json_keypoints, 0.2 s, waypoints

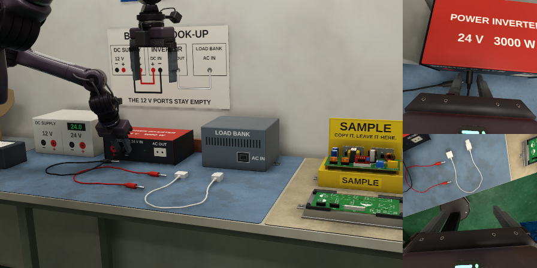R 416 -298 344, 0 0 -100, 0 -100 0, 110. L 649 73 54, 49 12 -86, 24 -97 0, 33. Base. Camera -481 -1103 468, 78 58 -23, 59 -81 -4
{"right": {"points": [416.7, -298.6, 463.8, 416.5, -233.4, 343.9, 416.5, -363.4, 343.7]}, "left": {"points": [589.6, 58.6, 157.8, 655.1, 47.7, 54.4, 642.2, 99.3, 54.4]}, "base": [0.0, 0.0, 0.000]}

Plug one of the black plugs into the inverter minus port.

{"right": {"points": [416.3, -298.8, 463.7, 416.1, -233.5, 343.9, 416.1, -363.5, 343.6]}, "left": {"points": [588.4, 59.4, 159.4, 654.2, 46.8, 55.9, 640.7, 101.7, 56.1]}, "base": [-0.1, 0.0, 0.000]}
